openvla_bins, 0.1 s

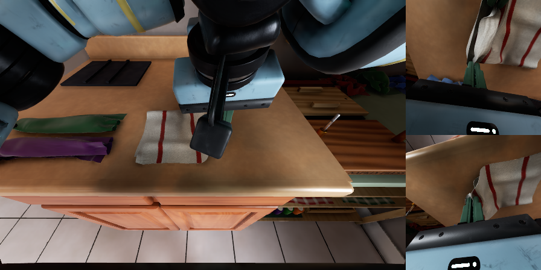R 33 -23 251, 8 39 92, -100 6 6, 3. L 42 -120 317, 10 58 81, -100 4 9, 2. Base. Head 0 49. Camera 1157, 0 -66 -75

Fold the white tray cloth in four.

127 127 127 128 128 128 11 127 127 127 128 129 127 0 128 128 128 128 128
